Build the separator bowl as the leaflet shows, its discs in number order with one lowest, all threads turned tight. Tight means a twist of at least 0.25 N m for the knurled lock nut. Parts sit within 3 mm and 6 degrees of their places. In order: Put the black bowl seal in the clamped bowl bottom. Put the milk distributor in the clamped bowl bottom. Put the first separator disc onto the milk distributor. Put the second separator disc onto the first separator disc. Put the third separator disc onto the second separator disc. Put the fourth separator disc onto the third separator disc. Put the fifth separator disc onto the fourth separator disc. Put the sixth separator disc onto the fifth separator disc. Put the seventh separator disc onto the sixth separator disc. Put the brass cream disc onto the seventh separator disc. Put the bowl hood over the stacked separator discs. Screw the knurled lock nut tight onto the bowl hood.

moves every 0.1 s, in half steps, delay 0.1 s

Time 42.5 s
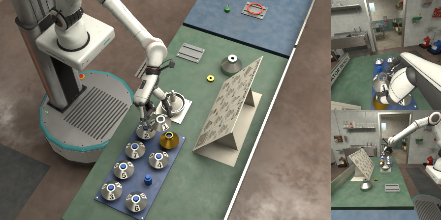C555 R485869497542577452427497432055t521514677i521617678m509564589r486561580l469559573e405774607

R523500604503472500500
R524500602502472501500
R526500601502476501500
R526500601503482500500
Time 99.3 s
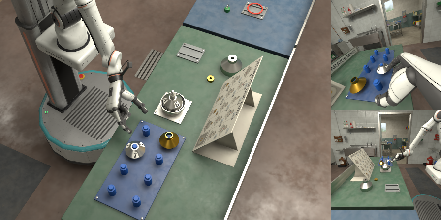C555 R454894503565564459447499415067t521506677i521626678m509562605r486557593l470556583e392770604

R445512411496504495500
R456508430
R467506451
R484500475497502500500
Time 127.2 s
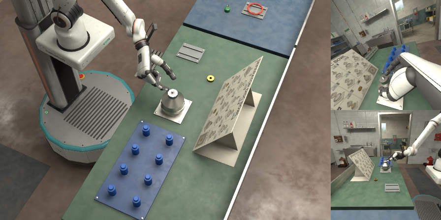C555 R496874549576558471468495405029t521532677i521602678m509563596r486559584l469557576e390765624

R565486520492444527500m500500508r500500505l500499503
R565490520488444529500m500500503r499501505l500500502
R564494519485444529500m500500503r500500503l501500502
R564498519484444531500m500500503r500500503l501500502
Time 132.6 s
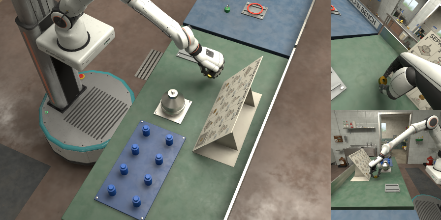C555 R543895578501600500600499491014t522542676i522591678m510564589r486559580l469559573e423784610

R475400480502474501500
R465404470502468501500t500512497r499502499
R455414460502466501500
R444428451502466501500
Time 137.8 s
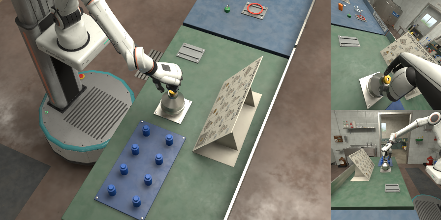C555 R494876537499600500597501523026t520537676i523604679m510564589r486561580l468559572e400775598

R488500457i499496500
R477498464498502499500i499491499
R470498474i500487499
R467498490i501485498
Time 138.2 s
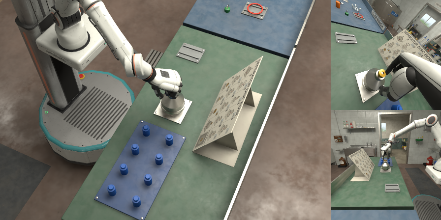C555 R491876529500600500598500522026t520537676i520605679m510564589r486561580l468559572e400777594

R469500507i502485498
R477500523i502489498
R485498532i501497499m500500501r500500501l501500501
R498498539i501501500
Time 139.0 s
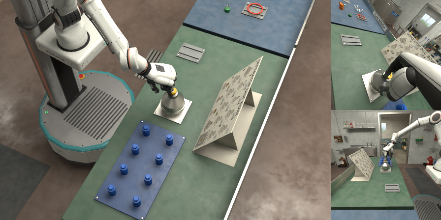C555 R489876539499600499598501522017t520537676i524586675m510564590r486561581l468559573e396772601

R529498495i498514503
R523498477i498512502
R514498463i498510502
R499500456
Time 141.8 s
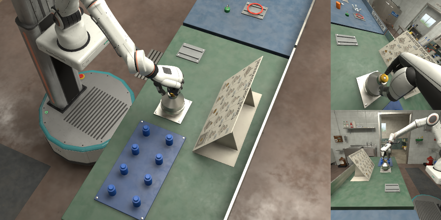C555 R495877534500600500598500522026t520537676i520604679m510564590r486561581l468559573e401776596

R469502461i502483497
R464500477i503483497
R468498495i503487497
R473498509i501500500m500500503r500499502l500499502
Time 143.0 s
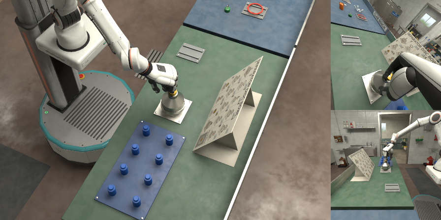C555 R490877540499600500597501522016t521535677i524585675m509561602r486556590l469557582e397773600

R525498468i496524504
R514498453i495519502r500501501
R497500455i497504500r500501501
R485498463i500494499l500500501
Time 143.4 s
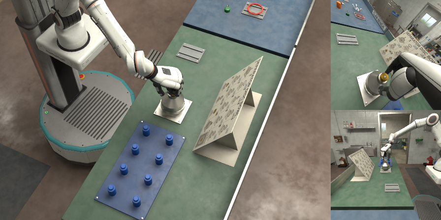C555 R494878532499600500597501522029t521536677i519611679m509562603r486557592l470556583e401777595

R478498470i502489499m500500501r500500501
R473498482i502489499r500500501l500500501
R471498498i501490499
R475498513m500501501
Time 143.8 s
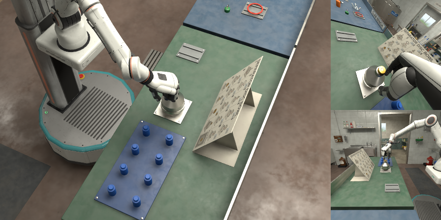C555 R488877528500600500598500522024t521535677i521600678m509561604r486557593l470556584e399777594

R482498524i500497500r500500501
R490500535
R503500542m500500501
R513500543i500504501
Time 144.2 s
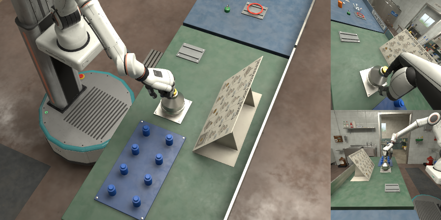C555 R486877533500600499598500521019t521536677i522591677m509562604r486557594l470556584e396773598

R522502537i499508501
R532502527i499513502
R539500518i498517503
R543498500i497522504
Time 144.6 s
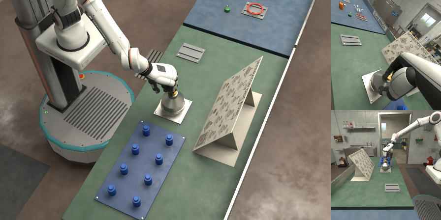C555 R491877540499600500598501522018t521536677i524588676m509562605r486557594l470556584e398773600

R542500475i496521503
R531502466
R513502483i500497500
Rt500499500i501491499l500500501
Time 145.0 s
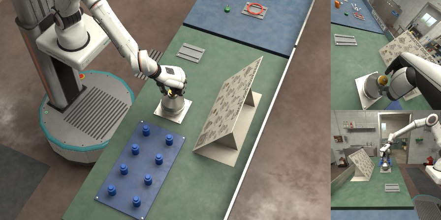C555 R498878535499600500598501522027t521536677i520607679m509562605r486557594l470556584e402777596

Ri501491499
hold
R494498501
R483496499
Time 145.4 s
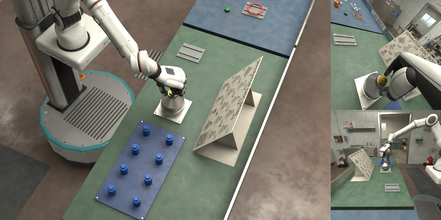C555 R497878535499600499598501522024t521535677i521599678m509561605r486557594l469556585e402777596

R473494492
R476496479i500498500
R480500470i500493499
R475500470500500500500i501490499
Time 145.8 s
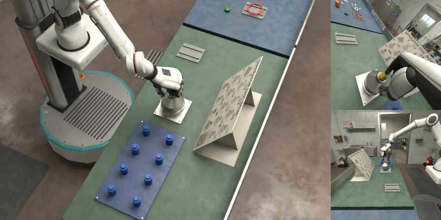C555 R494877531500600499598500522027t521535677i520606679m509562605r486557594l469556585e400777595

R469500481i501488498
R467498497i501488498
R473498512i501489498
R482500527i501495500
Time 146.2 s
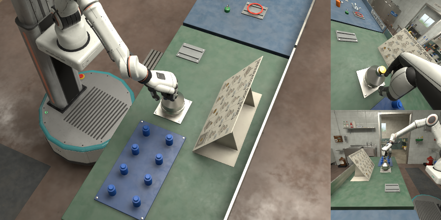C555 R487877530500600499598500522021t521535677i521594677m509561605r486557594l469556585e398775595

R491500534i500502501
R501500541i500506501
R510500543i499509501
R519500538i499511502
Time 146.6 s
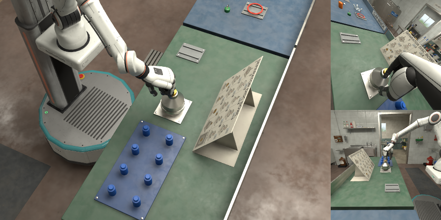C555 R486877536500600499598500521018t521535677i523588676m509561605r486557594l469556585e396773600

R530500530i498514503
R542498517i498517503
R542498497i498514502
R540500475i498509501
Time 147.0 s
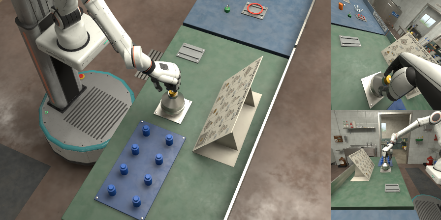C555 R494877540500600499598501522026t521535677i521603679m509562605r486557594l469556585e399774600

R527502468i500497500
R512500481i500493499
hold
Ri500496499
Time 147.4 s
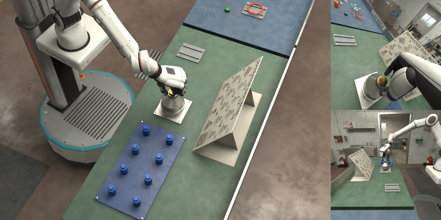C555 R498878536500600500598501522025t521535677i521600678m509561605r486557594l469556585e402777596

hold
Rt500504500i500495500
hold
Rt500504500i500495500
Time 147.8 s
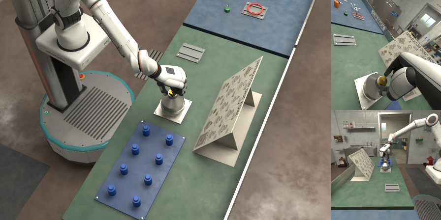C555 R498878536500600499598500522020t521538677i521596678m509561605r486557594l469556585e402777596

Rt500504500i500495500
Rt500504500i500495500
Rt500504500i500495500
Rt500504500i500499500
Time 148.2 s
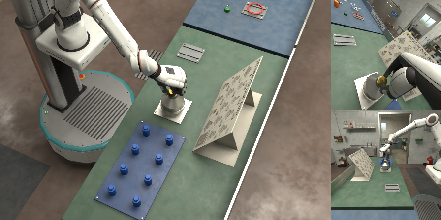C555 R498878536500600499598500522013t521542677i522592679m509561605r486557594l469556585e402777596

Rt501508498i501490497m500500499r500500499l501500499
Rt502520494i503478493m500500496r500500496l501500496
Rt503531489i505468488m500500495
R499498502500506500500m500500495r500500496l501501496
R499498502500520500500t503531489i505468488m500500495r500500496l501501496
R499498502500532500500m500500496r500500496
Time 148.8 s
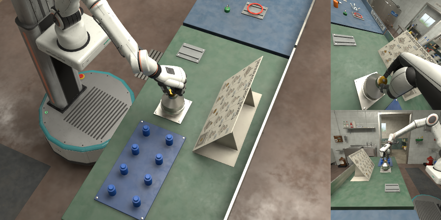C555 R498878536500600499598500518011t521543676i522589678m509562599r486557589l470557580e401776598

R497498500498536499500m500500496r500501496l500501497
R499500502498538499500m500500496r499501496l500501497
R499500502498538499500
R500500500500538500500m500500496r499501496l500501497
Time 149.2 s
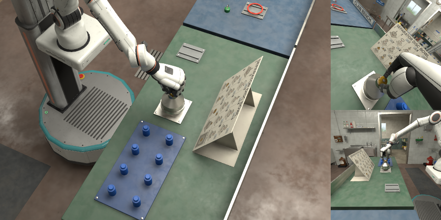C555 R498878536500600500600500490011t520543676i522589678m509562594r486558584l470558576e398772603

R498500499500538500500
R497500500497536500500t505532489i505470489m500501497r500502498l500501498
R497500500497536500500
R497500498499538502500m500502498r500502499
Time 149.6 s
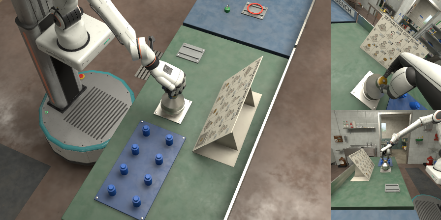C555 R498878536500600500593500463012t519543676i522589678m509563590r486559581l469559573e396770608

R497500498499538502500
R497500498497536500500
R495500496497534500500
R495500496499536502500t508532489r499501499l500500499
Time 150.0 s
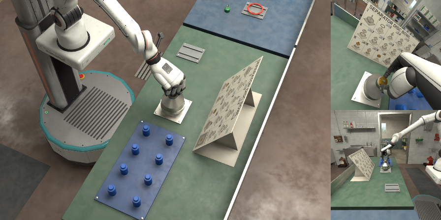C555 R498878536501600500580499440012t517543676i522589678m509564589r486560580l469559573e396769612

R494500495499538502500
R495500494499538502500
R492500494499540502500t511532489
R492500494497540500500
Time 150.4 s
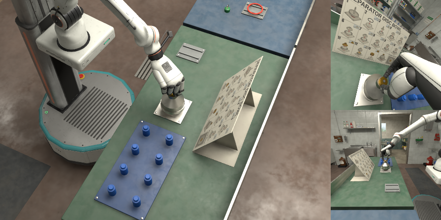C555 R499878537501600500561500421013t515542676i522588678m510564589r485561579l468559572e397769613

R492498494497530500500t514533489i505471489
R500498497499520502500
R501498498499516502500t509534488i504475490
R503498500499514502500t509533489
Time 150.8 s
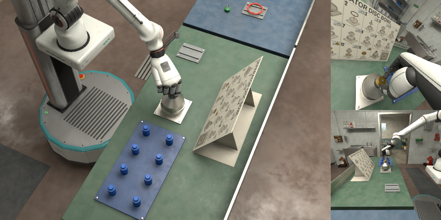C555 R497878536500600500545499411011t519542676i522585677m510564589r485561579l468559572e399769614

R503498500500514500500
R503498500500514500500
R503498500500522500500t512533489
R503498500498534499500
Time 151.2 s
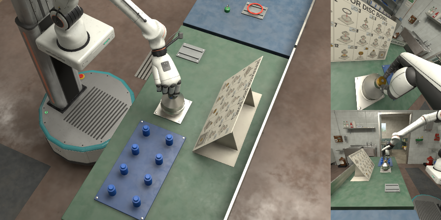C555 R497878536500600499535499406011t517542676i522585677m510564589r485561579l468559572e401770614

R503498500498538499500
R503498500500538500500t516533489i504476491
R503498500500530500500
R504498501500522500500t520533489
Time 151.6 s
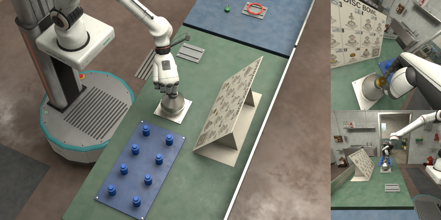C555 R497878536501600499510499401010t512543676i522585677m510564589r485561579l468559572e405772614

R506498499500516500500
R508498499500514500500t511531490i505474490
R511496499500514500500
R513496500500514500500
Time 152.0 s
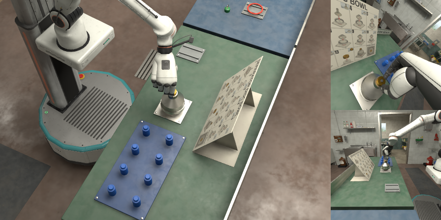C555 R496878536500600499499499400006t513546675i523582676m510564589r485561579l468559572e407773613

R513496503500522500500
R512496501500532497500
R512496501500536497500t514529491i503474490
R512496501500538500500
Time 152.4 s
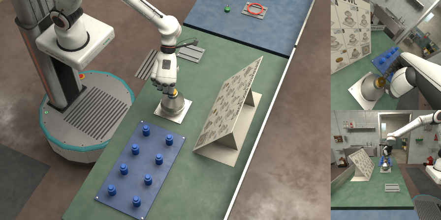C555 R496878535501600499479499402003t508549674i524581676m510564589r485561579l468559572e412776612

R512496501500538500500
R512496504501536498500t518525492i505474489
R512498504501536498500
R512502504503538500500
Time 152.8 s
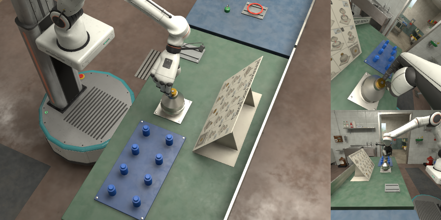C555 R496877535500600499453499412000t509566669i527578677m510564589r485561579l468559572e419781609

R515502504501538498500
R516500502501536498500
R516500502501536498500
R515500504501536498500
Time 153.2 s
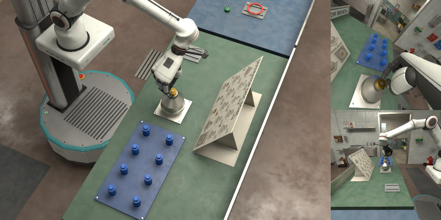C555 R495878535500600499429499429000t508570667i531576676m509564589r485561579l468559572e426788606

R515498504501536498500
R515500504501536498500t515507499i498475489
R512502507503536500500
R507506513504536498500t509501501i500480491
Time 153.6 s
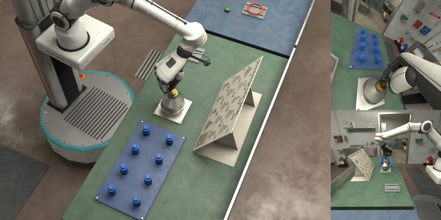C555 R497877534500600497412499452000t512575666i524574676m509564589r485561579l468559572e433796601

R504508518504536498500t512498503i503484493m500499501r500500501l501500501
R507508518506538499500t511482511i499508503m499498517r501496514l502496513
R506510515506538499500m499498517
R505512516505536496500t509484509r500498511
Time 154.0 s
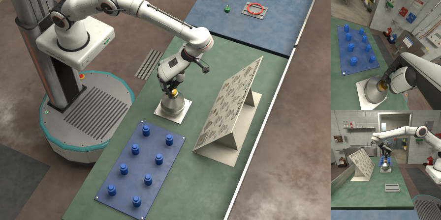C555 R497876534500600497402499478000t512574668i525576677m509562597r486558588l470556579e438806596

R502514514504524498500t510486508
Rt510493504i500491497m500500499r500501499l500500498
Rt509484507i498501501m500500501r500500501l500500499
Rt509486507i498498501
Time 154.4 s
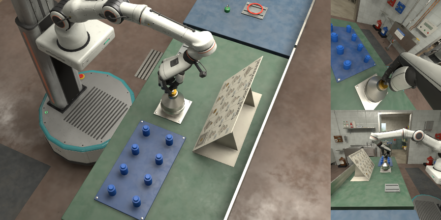C555 R497876534500600496400499491000t512573670i525577678m509562604r486557593l470555584e439810594

Rt508486506i499501500r500500501l500500501
Rt507481506i498506500
R505516514t506471506i497515500
Rt507466506i497522500
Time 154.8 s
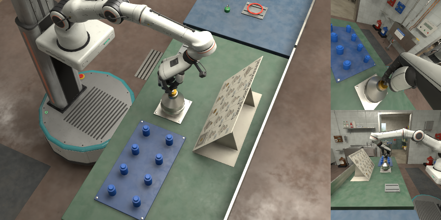C555 R497876534500600497400499491000t512572670i524577677m508562606r486557594l469555584e439810594

R503512512t507463507i497522501
Rt506458508
R508508506504498498500t506454508
R504512505504480501500t505462505
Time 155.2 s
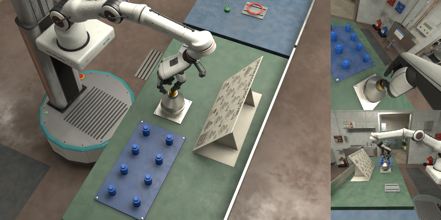C555 R497875535500600497400500491014t521546674i522599678m509562606r486557594l469555584e439810595

R499506502502458501500t501490501
R495494504501448498500t498509500
R496494505501440498500t497515499
R498496503500430500500
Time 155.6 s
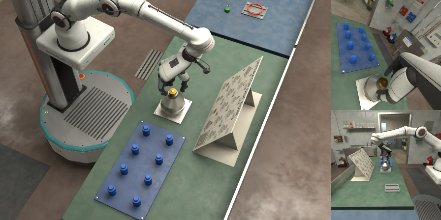C555 R497877535500600499408500461033t523526677i522599678m509562606r486557594l469555584e433797601

R498496503500422500500t499505500
R496496502498416499500
R496496502498412499500
R496496502500410500500
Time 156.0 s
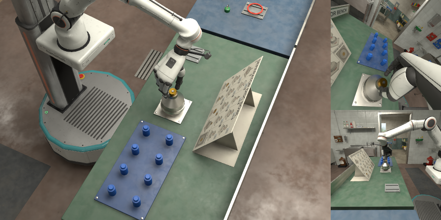C555 R497877535500600499447499415026t521534677i522599678m509562606r486557594l469555584e419781609

R496496502500410500500
R494496501501410498500
R494496501500412497500
R494496501500426497500
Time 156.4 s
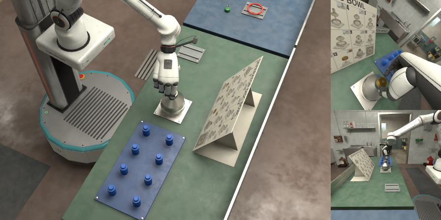C555 R497877536499600500512500401026t521534677i522599678m509562606r486557594l469555584e403771614

R496498502501440498500
R497498500501446498500
R496496499500462497500
hold
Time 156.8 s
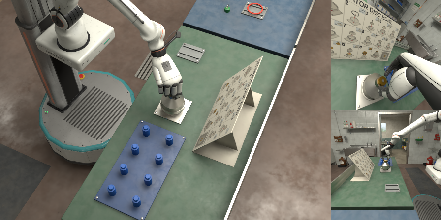C555 R498877536499600500554500416026t521534677i522599678m509562606r486557594l469555584e397769614

hold
hold
R502502504t500501500
R502504507t500503500i500498500
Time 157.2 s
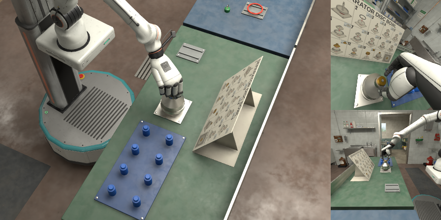C555 R497877536501600500557500418026t521534677i522599678m509562606r486557594l469555584e397769614

R501502506t501509498i501492498m500500497r500500497l501501498
Rt500502500i500499500m500500499r500500499l501500500
Rt500498500r500500501
Rm500500502
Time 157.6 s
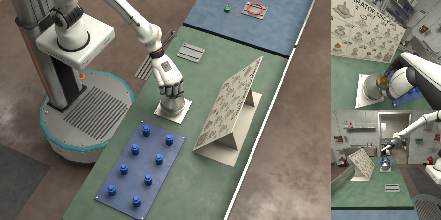C555 R498878537500600500557500418019t522538676i522596677m509562604r486557593l470556584e397769614

Rt500501500i500499500r500500501
Rt500505500i499496500
hold
Rt500504500i500496500
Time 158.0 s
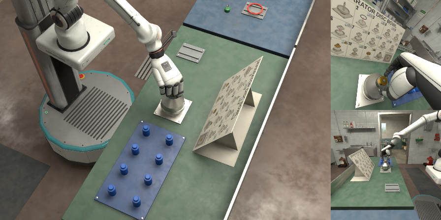C555 R498878537501600500557500418018t522539676i522596678m509562606r486557594l470555584e397769614

Rt500499500i500495500
hold
Ri500499500
Rt500511497i501491497m500500498r500500498l500500499
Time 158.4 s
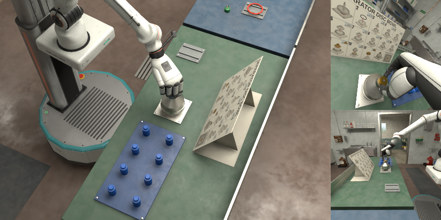C555 R498878537501600500557500418016t521540676i522592678m509562605r486557594l470555584e397769614

Rt501519495i502483495m500499495r500500496l500500496
Rt501515497i502487497r500500496l501501496
R499498502500502500500i502487496m500500495r500500496l501501496
R499498502500514500500m500500495r500500496l501501496
R497498500500528500500r500500496
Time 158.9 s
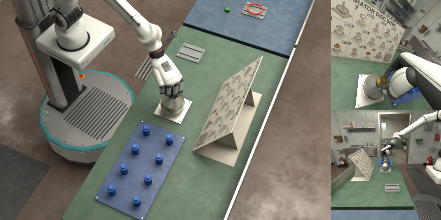C555 R498878537500600500553500415014t521541676i522591677m509562599r486557588l470556579e398769614

R497498500500536500500t502517495i502484495m500500496r500501496l500501497
R500498500500538500500t504521494i503482494m500500496r500501496l500501497
R500496500500538500500t505524493i503479493m500500496r499501496l500501497
R498496499500538500500t507527492i503477493m500500496r499501496l500501497
